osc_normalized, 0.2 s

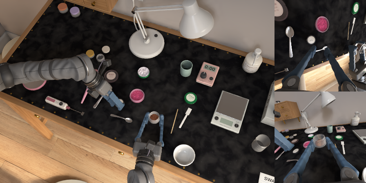R 639 5 98, 69 71 -14, 72 -69 0, 36. L 550 151 72, 25 -34 -91, 31 -86 41, 32. Camera 420 -359 1140, 19 42 -89, 85 -53 -7

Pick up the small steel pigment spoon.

[0.000, 0.000, 0.000, 0.000, 0.000, 0.000, 0.57, -0.030, -0.042, -0.022, 0.055, -0.272, -0.435, 0.48]
